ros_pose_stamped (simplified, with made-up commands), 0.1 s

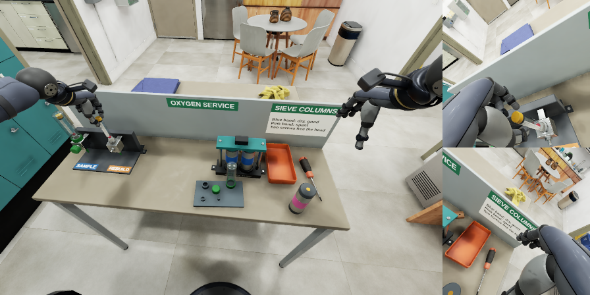R 504 -289 1203, 0 0 -100, 100 0 0, 96, tips 15 -12 123, 21 106 124, 4 106 125, -13 107 122, -28 104 102. L 610 485 1093, 0 -2 -100, -98 -22 0, 18, tips 16 -24 124, 16 -70 125, 6 -43 74, -10 -40 66, -21 -40 59. Base. Camera 129 6 1514, 67 5 -74, 8 -100 0
right_pose: {position: {x: 0.5039, y: -0.2895, z: 1.2025}, orientation: {x: -0.707, y: -0.707, z: 0.000, w: 0.000}}
right_gripper: {position: 0.0960}
right_thumb: {thumb_x: 0.0150, thumb_y: -0.0120, thumb_z: 0.1231}
right_index: {index_x: 0.0211, index_y: 0.1056, index_z: 0.1242}
right_middle: {middle_x: 0.0040, middle_y: 0.1063, middle_z: 0.1253}
right_ring: {ring_x: -0.0125, ring_y: 0.1067, ring_z: 0.1216}
right_little: {little_x: -0.0282, little_y: 0.1044, little_z: 0.1022}
left_pose: {position: {x: 0.6104, y: 0.4852, z: 1.0933}, orientation: {x: 0.779, y: -0.626, z: 0.007, w: 0.006}}
left_gripper: {position: 0.0177}
left_thumb: {thumb_x: 0.0156, thumb_y: -0.0241, thumb_z: 0.1243}
left_index: {index_x: 0.0155, index_y: -0.0702, index_z: 0.1251}
left_middle: {middle_x: 0.0061, middle_y: -0.0434, middle_z: 0.0736}
left_ring: {ring_x: -0.0096, ring_y: -0.0402, ring_z: 0.0657}
left_little: {little_x: -0.0209, little_y: -0.0395, little_z: 0.0590}
base: {forward: 0.0000, left: 0.0000, turn_left: 0.000}

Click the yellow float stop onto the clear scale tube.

right_pose: {position: {x: 0.5037, y: -0.2897, z: 1.2025}, orientation: {x: -0.707, y: -0.707, z: 0.000, w: 0.000}}
left_pose: {position: {x: 0.6106, y: 0.4855, z: 1.0841}, orientation: {x: 0.790, y: -0.613, z: 0.001, w: 0.000}}
left_gripper: {position: 0.0165}
left_thumb: {thumb_x: 0.0146, thumb_y: -0.0231, thumb_z: 0.1243}
left_index: {index_x: 0.0146, index_y: -0.0712, index_z: 0.1251}
left_middle: {middle_x: 0.0061, middle_y: -0.0434, middle_z: 0.0746}
left_little: {little_x: -0.0215, little_y: -0.0395, little_z: 0.0585}
base: {forward: -0.0002, left: 0.0000, turn_left: 0.000}
